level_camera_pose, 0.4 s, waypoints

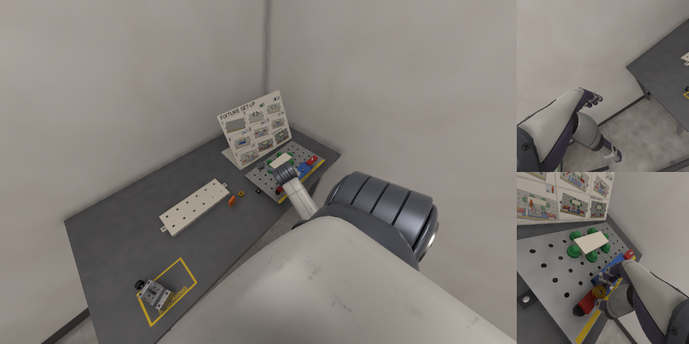R 123 657 481, 0 100 0, 43 0 90, 19, tips 14 30 124, 24 65 125, 6 63 125, -10 43 56, -22 42 51. L -561 237 -238, 0 100 0, 71 0 -71, 96, tips 15 12 123, 21 -106 124, 4 -106 125, -13 -107 122, -28 -104 102. Base. Head -45 50. Camera 721, 0 77 64, 100 0 0
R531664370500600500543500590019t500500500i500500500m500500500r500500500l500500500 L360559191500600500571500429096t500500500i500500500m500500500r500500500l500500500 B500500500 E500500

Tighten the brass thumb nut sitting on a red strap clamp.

R531665371500600500567500575004t509533486i497481493m499486494r500499500l501499501 E501500
